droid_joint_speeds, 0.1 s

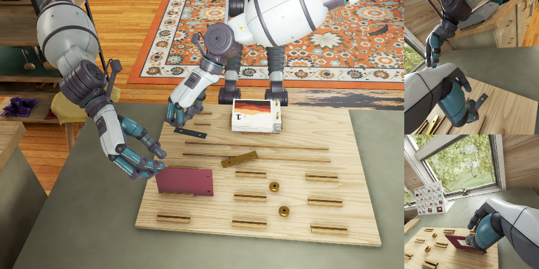R joints 115 57 -98 86 -57 23 -158, 882 -229 142, 1 77 -64, 100 -1 -1, 16, tips 22 40 153, 30 77 155, 5 76 154. L joints 133 14 -119 107 52 -41 80, 662 -198 65, -4 -8 -100, -79 61 -2, 13, tips 24 -35 133, 26 -82 135, 9 -54 93. Torso joints 370. Base. Camera 1431 -30 772, -71 -11 -70, -11 99 -5

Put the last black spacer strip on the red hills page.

[0.01, 0.00, 0.00, 0.00, 0.00, 0.00, 0.01, 0.86, 0.000, 0.000, 0.000, 0.000, 0.000, 0.000, 0.000, 0.000, 0.000, 0.00, -0.23, 0.09, 0.02, 0.01, -0.82, 0.68, 0.89, 0.000, 0.000, 0.000, 0.000, 0.000, 0.000, 0.000, 0.000, 0.000, -0.006, 0.000, 0.000, 0.00]
